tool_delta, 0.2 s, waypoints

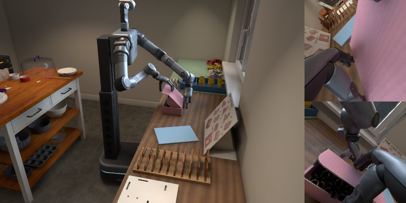R 130 719 1713, 20 98 -6, 95 -21 -22, 84, tips 17 -4 124, 28 97 125, 6 96 125, -17 96 121. L 289 834 1686, 0 100 0, 13 0 99, 96, tips 17 14 122, 29 -106 123, 6 -107 125, -13 -40 67. Base. Camera 891, 1 44 90, 100 -2 0

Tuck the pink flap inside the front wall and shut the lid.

R500517477516500500491t500504500i500495500m500496500r500495500 L500500500500499499499t500500500i500501501m500500500r500500500 B500500500
